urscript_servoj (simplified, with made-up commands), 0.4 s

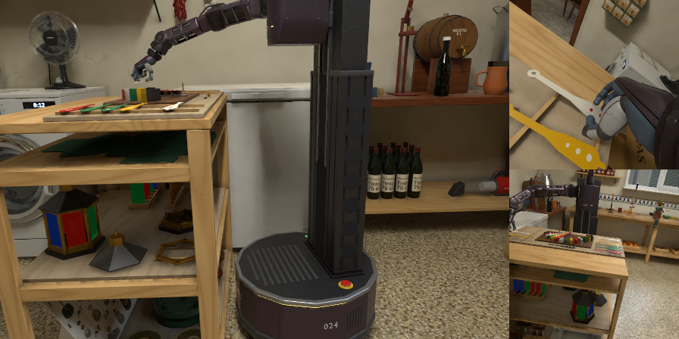R joints 87 63 -113 45 131 -38 -22, 560 -517 892, 3 17 -99, 98 -17 0, 13, tips 14 21 91, 15 55 92, 5 37 58, -8 34 51, -18 33 47. Torso joints 653. Base. Camera 419 1175 944, -19 -94 -27, -98 20 -2
servoj([1.5129, 1.0996, -1.9646, 0.7830, 2.2867, -0.6602, -0.3805])
rq_move(215)
set_thumb([0.014, 0.021, 0.091])
set_index([0.015, 0.055, 0.092])
set_middle([0.005, 0.037, 0.058])
set_ring([-0.008, 0.034, 0.051])
set_little([-0.018, 0.033, 0.047])
set_torso([0.653])
set_base([0.000, 0.000, 0.0000])

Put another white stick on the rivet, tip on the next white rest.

servoj([1.5856, 1.1468, -1.9785, 0.9057, 2.2194, -0.6728, -0.3539])
rq_move(224)
set_thumb([0.013, 0.022, 0.090])
set_index([0.015, 0.052, 0.090])
set_middle([0.005, 0.037, 0.059])
set_ring([-0.009, 0.034, 0.052])
set_little([-0.017, 0.033, 0.047])
set_base([0.000, 0.000, -0.0003])
